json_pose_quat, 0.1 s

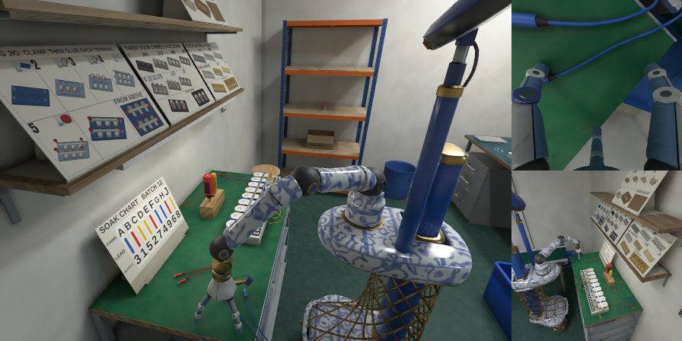R 507 444 25, -1 15 -99, 0 99 15, 142, tips 0 -83 146, 71 41 147, -71 41 147. Base. Camera 247 990 837, 23 -87 -43, -97 -26 0
{"arm": {"position": [0.507, 0.444, 0.025], "rotation": [0.004, 0.000, -0.997, -0.076], "gripper": 0.142, "thumb": [0.000, -0.083, 0.146], "index": [0.071, 0.041, 0.147], "middle": [-0.071, 0.041, 0.147]}, "base": [0.000, 0.000, 0.000]}

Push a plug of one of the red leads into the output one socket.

{"arm": {"position": [0.513, 0.449, 0.030], "rotation": [0.002, 0.000, -0.997, -0.079], "thumb": [0.000, -0.082, 0.146], "index": [0.072, 0.041, 0.147], "middle": [-0.071, 0.041, 0.146]}}
